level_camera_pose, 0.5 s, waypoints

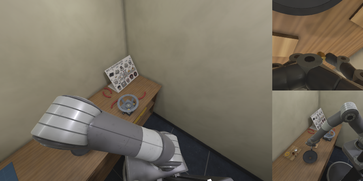R -406 766 326, -21 85 48, -95 -29 11, 12, tips 0 -11 164, 30 -53 60, 0 24 177, -30 -54 57. Base. Camera 865, 0 75 66, 100 0 0
R398692331479585548405471511012t500500500i500500500m500500500r500500500 B500500500

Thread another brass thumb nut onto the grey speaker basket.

R441684357483585550406471517000t500503498i500501498m500497499r500501498
